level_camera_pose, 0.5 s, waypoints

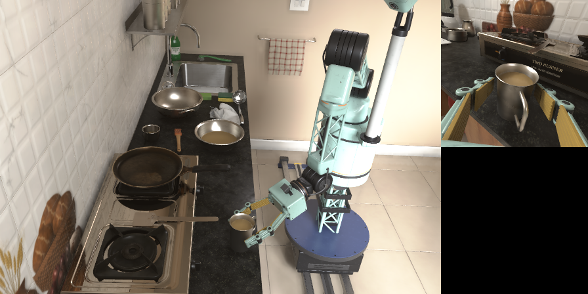R 116 1013 1039, -81 37 -45, -48 0 88, 102. Base. Camera 1083, 2 54 84, 100 -4 0
R529753510419537455452500588102 B500500500

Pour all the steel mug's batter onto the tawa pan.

R529754510419537455451500587066
